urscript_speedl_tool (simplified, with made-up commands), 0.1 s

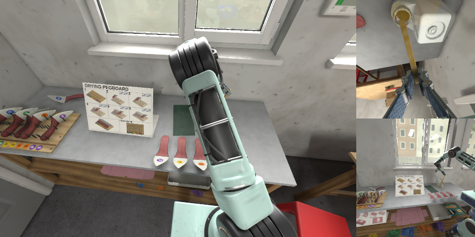R 269 500 637, 71 70 4, -5 -1 100, 13. Base. Head 6 49. Camera 762, 0 75 66, 100 0 0

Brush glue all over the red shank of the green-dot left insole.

speedl(in_tool([0.087, 0.005, 0.072, -0.04, 0.10, -0.06]), a=5)
rq_move(238)
set_base([0.000, 0.000, 0.00])
set_head([0.00, 0.00])
